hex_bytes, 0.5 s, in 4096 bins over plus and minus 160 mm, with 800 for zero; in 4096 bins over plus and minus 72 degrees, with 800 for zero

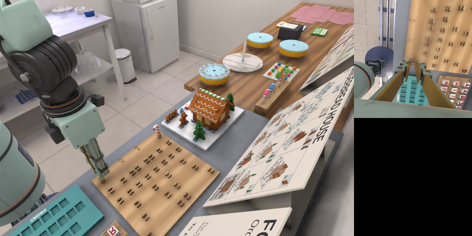R -258 520 367, 0 100 0, 73 0 -68, 18. Base. Camera 1494, -4 67 74, 100 6 0

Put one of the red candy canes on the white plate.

8007FF821800800800F60800800800
